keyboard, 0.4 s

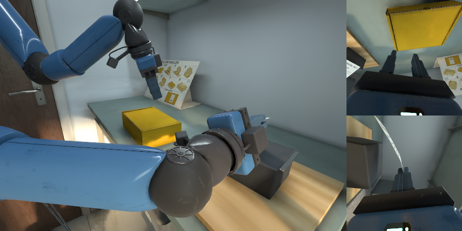R 170 126 313, 72 -5 69, -30 -92 24, 4. L -58 114 543, 25 94 25, -29 -17 94, 43. Base. Camera 298, 0 34 94, 100 -1 0

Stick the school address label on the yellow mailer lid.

R> a36 r4 w35 k10 l12 x4 L> d28 r11 s21 k2 q9 l2 x4
